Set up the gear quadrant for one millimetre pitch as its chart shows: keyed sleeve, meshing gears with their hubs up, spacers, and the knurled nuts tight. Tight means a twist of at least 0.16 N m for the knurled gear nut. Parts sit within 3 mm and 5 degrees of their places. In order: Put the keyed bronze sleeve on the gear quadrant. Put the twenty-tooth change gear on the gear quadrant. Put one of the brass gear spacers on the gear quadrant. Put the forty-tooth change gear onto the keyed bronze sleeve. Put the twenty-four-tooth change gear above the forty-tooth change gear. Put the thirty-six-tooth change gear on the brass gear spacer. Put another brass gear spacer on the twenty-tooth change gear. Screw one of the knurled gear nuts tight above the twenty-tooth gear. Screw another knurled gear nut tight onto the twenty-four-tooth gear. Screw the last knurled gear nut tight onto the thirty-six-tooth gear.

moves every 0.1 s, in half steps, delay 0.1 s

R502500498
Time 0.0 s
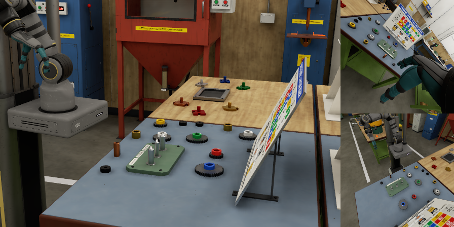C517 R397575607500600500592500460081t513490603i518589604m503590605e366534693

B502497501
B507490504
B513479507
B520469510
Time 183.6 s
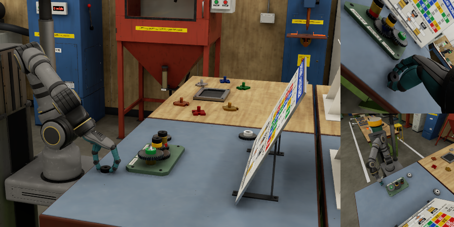C517 R456638563500600500596500473029t513519605i520560605m505561605e388572631

Rt500499500i499500500m500501500
Rt501507499i499500499m500500499
Rt501515497i499498498m500497498
Rt502517496i500494498m500494498
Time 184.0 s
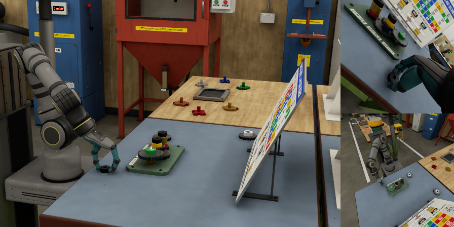C517 R456638563500600500596500473027t513519604i520558605m505559605e388572631

Rt501514496
Rt501513497i499492499m500493498
hold
hold
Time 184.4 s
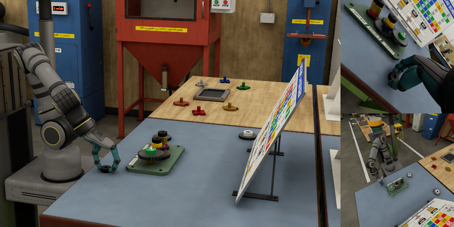C517 R456638563500600500596500473023t513523604i520558605m505559605e388572631

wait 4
R502500500
hold
hold
R502502498
hold
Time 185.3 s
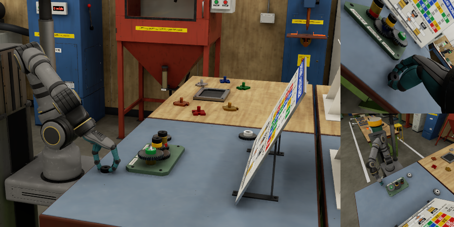C517 R456638563500600500596500473024t513522604i520557606m505558605e388572631

hold
R502500498
R502498498
R502482500498498498500
R502464500498492498500
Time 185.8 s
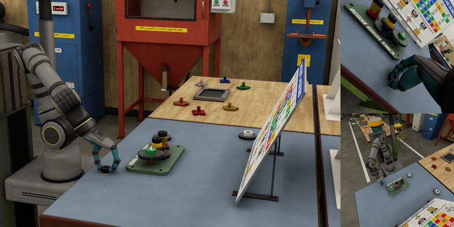C517 R456638563500600500596500473024t513522604i520557605m505558605e388572630

R500440500498472498500
R504424501500448500500
R516416503500424500500
R531418506500406500500
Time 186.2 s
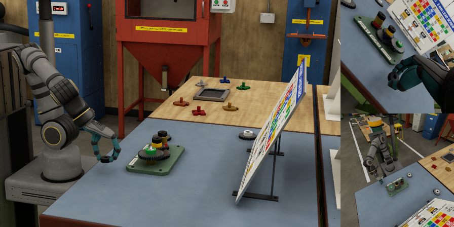C517 R456629564501600500599499490024t513522604i520557606m505558605e387572629

R551434509500396500500
R566448514500394502500
R582462519498390500500e725502483
R591474523496388499500e719528480
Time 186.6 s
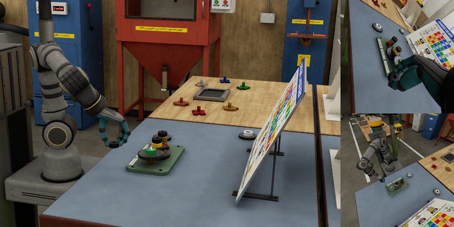C517 R463618565500600501590500544024t513522604i520557606m505558605e403569621

R595490524500390498500
R594502521504398501500
R588508518504412501500e590550443
R578514517504428501500e551540442
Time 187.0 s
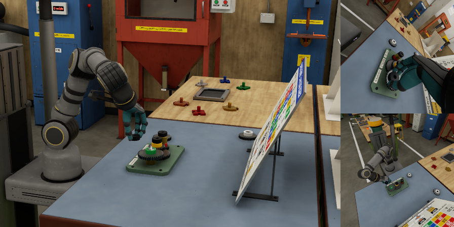C517 R478615569500600498550501587024t513522604i520557606m505558605e434574617

R559518513502452498500e521526455
R537522507e507514473
R520520504
R510518502t500514496i500494498
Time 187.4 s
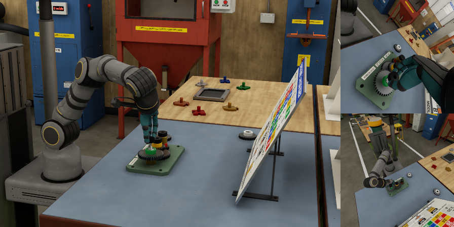C517 R487618571500600500526500597024t513522604i520557606m505558605e441579610

hold
hold
hold
hold
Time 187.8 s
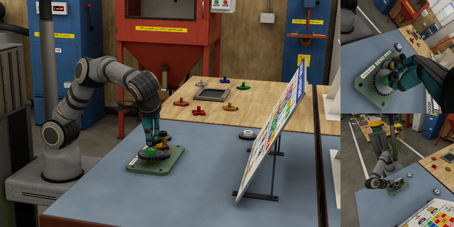C517 R488620571501600500525500597023t512522604i520557605m505558605e441579610

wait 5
R498500500
R496502497
R496504497
R498506498t502514496
R498506498
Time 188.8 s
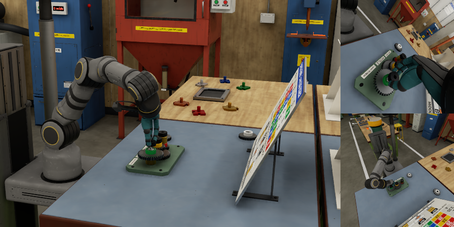C517 R488621571501600500525500597023t512522604i520557605m505558605e440579610

R500508498
hold
R500504500
hold
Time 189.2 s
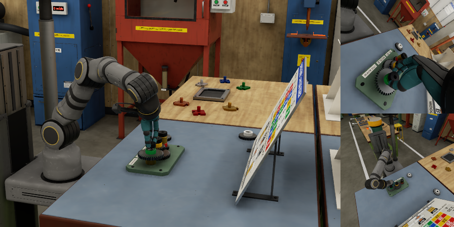C517 R488622571501600500525500597023t512522604i520557605m505558605e441579610

hold
hold
R500500500500548500500t503516495i499492498m499492497
R500500500500596500500t503520493i498490497m499490496
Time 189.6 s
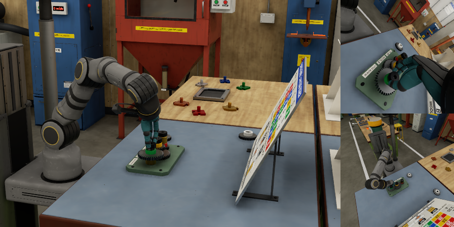C517 R488622571501600500526500597023t512522604i520557605m505558605e440579610

R500498500500634500500t503521493m499489496
R500500498502650498500t503523492i498488497m500488496
R498500498502656498500
R498500498502656498500
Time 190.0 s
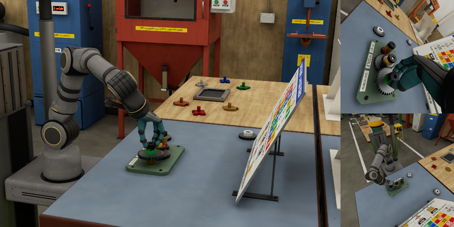C517 R488622571499600499582501557022t513523604i520557605m505558605e428572618

R498500498500654498500t502521493
R498500498498648498500t502518494i498489497m499490497
R500500498497644495500t502515495i498490497m499491497
R501498496497640495500t501514496
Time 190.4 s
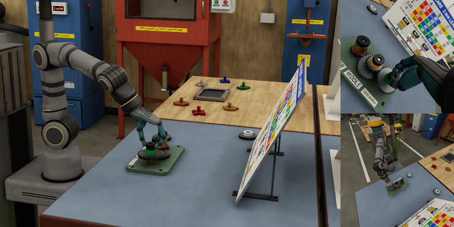C517 R488622571498600501597502476022t514524604i521558605m505559605e405568625

R501498496496640497500m500490497
R501500496498642500500t500515495i499488497
R499500496498648500500t500517495m500489497
R499500496496654499500t500518494
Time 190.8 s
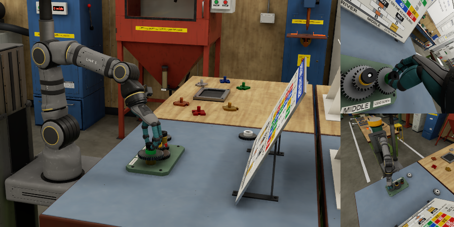C517 R488622572500600502553502415023t514523604i521558605m505559605e403569631

R497498493496658501500
R497498493496660501500
R497500495498660502500t500510497i498494498m500494498
R498500498499660504500t500502500i500501500m500501500
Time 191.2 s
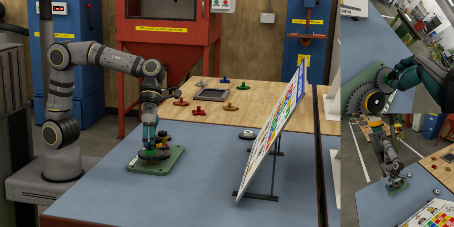C517 R488622571502600501471501404023t514522604i521556605m505557605e417569626

R498500500499616504500t500501500i500502500m500502500
R498500500499526504500t500501499i501503500m500503500
R498500500499436504500t501500499i500503500m500503500
R498498500500378502500t501499499i500504500m500504500
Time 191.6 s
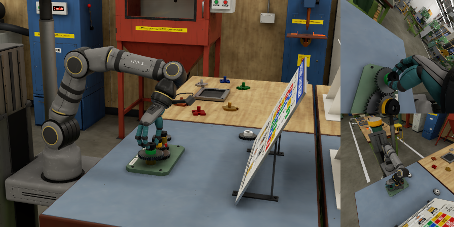C517 R488622571501600500429501429027t513520604i521559605m505560605e431573619

R498498500500354502500t501499500m500502500
R498498500498346502500
R498500500498344500500m500499500
R500498500498344500500
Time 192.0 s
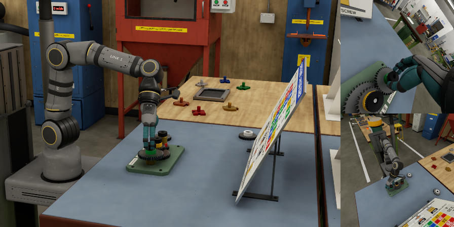C517 R488622571500600501498501400031t514518604i521562605m505562605e416568627

R500498498496348497500t499499500
R501496496496354497500i499500500
R501496496497358495500
R501496494499358496500
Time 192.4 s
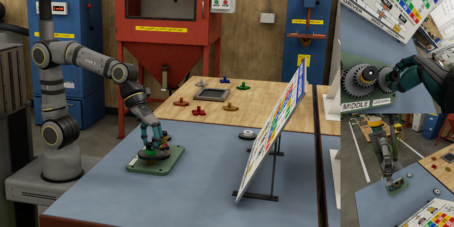C517 R488623572499600501573502431032t514518604i521562605m505562605e403568631

R501496494499358496500
R503496494499352496500
R505496497499348496500
R506494499499344494500
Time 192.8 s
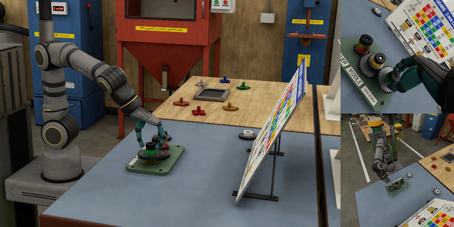C517 R487623571498600501600502502032t513518604i520562605m505562605e407568625

R504494499499342494500t499501500i500499500m501500500
R504498499501340496500t499504500i500496500e650554436
R502500500502346498500m500501500
R500504500504418501500i500496500
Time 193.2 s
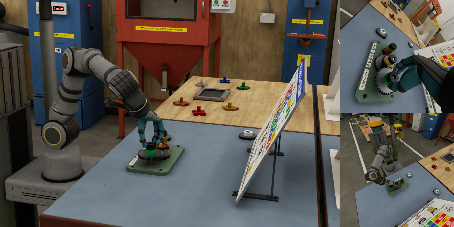C517 R488622571500600498563501577029t513519604i520560605m506562605e429572617

R500504500504512501500t500501500i499500500m499499500
R498502500502592500500t501515496i499494499m499491498
R498500500500634500500t503530488i498486495m499484494
R498500502502650500500t506539480i498480493m499481492
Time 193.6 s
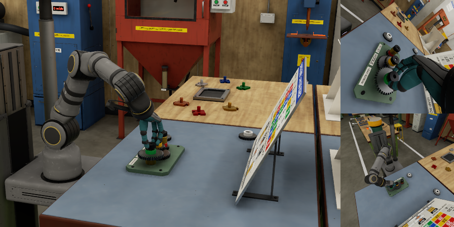C517 R488622571500600499566501575024t511522604i520558605m505558605e434574615

R498500502502656498500t507536482m500484493
R500500502503654496500t508536482i497480493m500484493
R500500502501650496500t508533485i497481494m501484494
R502498502499644496500t508528488i497484495m500486495
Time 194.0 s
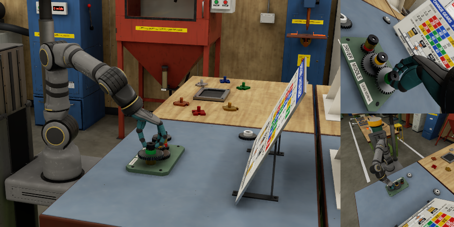C517 R488623571498600500600502501021t510524603i521558605m504558604e411568623

R502498500496640497500t507524491i497486496m500488496
R504498501496640497500t506518494i497489497m500491497
R504500501496644497500t505514496i498490498m500493498
R504500499496648497500t504512497i499491498m501494499
